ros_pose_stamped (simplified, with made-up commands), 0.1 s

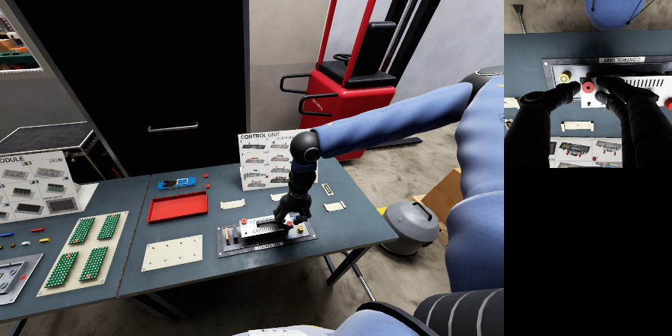R 492 -250 111, 0 0 -100, 10 100 0, 26, tips 0 -24 177, 15 23 178, -15 24 178. Base. Head -12 43. Camera 137 -24 776, 71 -14 -68, -20 -98 0
pose: {position: {x: 0.4918, y: -0.2503, z: 0.1114}, orientation: {x: 0.050, y: 0.999, z: -0.001, w: 0.001}}
gripper: {position: 0.0256}
thumb: {thumb_x: 0.0000, thumb_y: -0.0245, thumb_z: 0.1765}
index: {index_x: 0.0152, index_y: 0.0233, index_z: 0.1777}
middle: {middle_x: -0.0152, middle_y: 0.0239, middle_z: 0.1780}
base: {forward: 0.0000, left: 0.0000, turn_left: 0.000}
head: {pan: -0.201, tilt: 0.749}

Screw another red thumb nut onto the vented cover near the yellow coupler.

pose: {position: {x: 0.4933, y: -0.2502, z: 0.1118}, orientation: {x: -0.159, y: 0.987, z: -0.003, w: 0.000}}
thumb: {thumb_x: 0.0000, thumb_y: -0.0241, thumb_z: 0.1765}
index: {index_x: 0.0152, index_y: 0.0234, index_z: 0.1776}
middle: {middle_x: -0.0152, middle_y: 0.0243, middle_z: 0.1780}
head: {pan: -0.204, tilt: 0.750}
